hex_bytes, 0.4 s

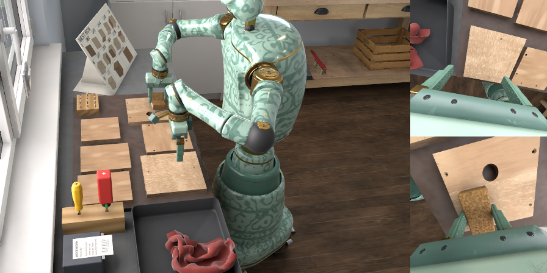R -137 1155 1812, -6 100 -2, -98 -6 -20, 54. L -35 1022 1315, -1 100 0, -19 0 98, 110. Base. Camera 1215, 3 59 80, 100 -6 0

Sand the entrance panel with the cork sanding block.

7FDC4084280080080099E800800800800800800000800800800
